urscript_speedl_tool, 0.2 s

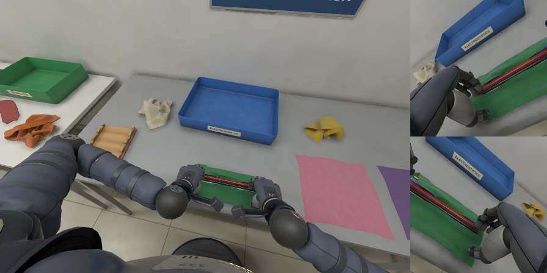R 164 573 190, -6 99 12, 16 -11 98, 37, tips 15 21 124, 21 73 125, 4 73 125, -12 73 122, -28 75 109. L -22 574 231, 9 99 8, -20 10 -97, 37, tips 15 -21 124, 21 -73 125, 4 -73 125, -13 -73 121, -28 -75 109. Base. Head 10 52. Camera 641, 0 79 61, 100 0 0

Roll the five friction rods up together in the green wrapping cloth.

speedl(in_tool([-0.002, 0.082, 0.009, 0.20, 0.07, 0.14]), a=5) # right
rq_move(150) # right
set_thumb([-0.001, -0.006, 0.000]) # right
set_index([0.000, 0.000, 0.000]) # right
set_middle([0.000, 0.000, 0.000]) # right
set_ring([0.000, 0.005, 0.000]) # right
set_little([0.000, 0.007, 0.000]) # right
speedl(in_tool([0.013, -0.084, 0.008, -0.22, 0.08, 0.01]), a=5) # left
rq_move(151) # left
set_thumb([-0.001, 0.007, 0.000]) # left
set_index([0.000, 0.000, 0.000]) # left
set_middle([0.000, 0.000, 0.000]) # left
set_ring([0.000, 0.000, 0.000]) # left
set_little([0.000, 0.000, 0.000]) # left
set_base([0.000, 0.000, 0.00])
set_head([0.00, 0.00])
